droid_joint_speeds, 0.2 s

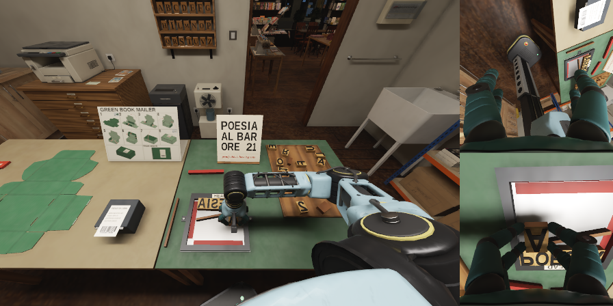R joints 40 49 -69 123 54 -91 3, 344 -150 59, 0 0 -100, 43 90 0, 33, tips 19 -25 130, 19 24 131, -19 25 131, -19 -24 131. L joints 95 119 -71 117 -57 109 -36, 245 434 349, 0 -39 -92, 72 -64 27, 112, tips 19 66 131, 19 -66 131, -19 -66 131, -19 66 131. Torso joints 800. Base. Camera 126 -33 654, 65 -30 -70, -42 -91 0

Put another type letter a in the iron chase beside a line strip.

[-0.01, 0.03, 0.00, 0.02, 0.00, 0.01, 0.00, 0.84, 0.000, 0.000, 0.000, 0.000, 0.000, 0.000, 0.000, 0.000, 0.000, 0.000, 0.000, 0.000, 0.00, 0.00, 0.00, 0.00, 0.00, 0.00, 0.00, 0.00, 0.000, 0.000, 0.000, 0.000, 0.000, 0.000, 0.000, 0.000, 0.000, 0.000, 0.000, 0.000, 0.000, 0.000, 0.000, 0.00]
